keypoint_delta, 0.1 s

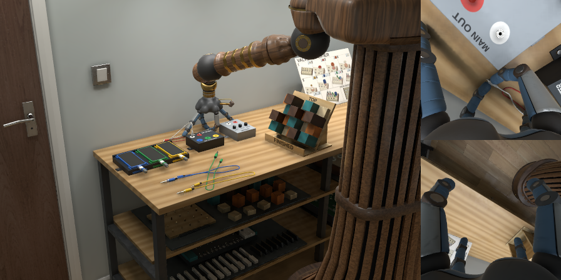R 885 655 2239, 0 100 0, -93 0 -38, 195, tips 0 -110 179, 109 0 179, 0 109 179, -109 0 179. L -13 938 2311, 0 100 0, 60 0 -80, 6, tips 0 12 162, 146 0 157, 0 -13 163, -146 0 157. Base. Camera 938, 0 39 92, 100 1 0

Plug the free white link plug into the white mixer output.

R500500500499500500499500500t500500500i500500500m500500500r500500500 L500503500497500503503500495t500499497i497500502m500505496r503500503 B500500500
